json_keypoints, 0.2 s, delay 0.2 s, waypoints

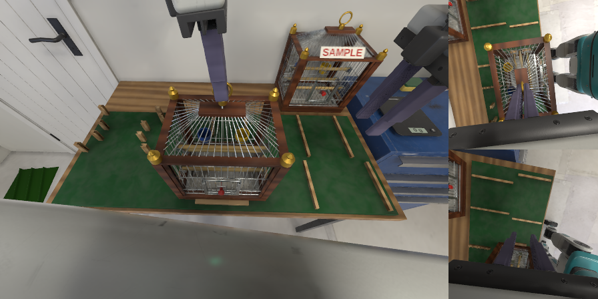R 400 -258 1103, 0 0 -100, -99 -12 0, 34. L 389 45 1153, 1 -12 -99, -99 -10 0, 5. Base. Head 7 57. Camera 139 9 1348, 54 7 -84, 12 -99 0
{"right": {"points": [399.6, -257.8, 1223.0, 426.6, -254.3, 1102.9, 372.5, -260.7, 1103.0]}, "left": {"points": [387.4, 58.4, 1272.5, 376.6, 43.3, 1153.3, 401.0, 45.8, 1153.3]}, "base": [0.0, 0.0, 0.000], "head": [0.122, 0.998]}

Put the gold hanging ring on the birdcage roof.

{"right": {"points": [400.6, -257.1, 1223.0, 427.0, -253.5, 1102.9, 373.0, -260.0, 1103.2]}, "left": {"points": [388.6, 58.3, 1265.9, 380.1, 43.4, 1146.7, 400.0, 45.4, 1146.7]}, "head": [0.120, 0.998]}
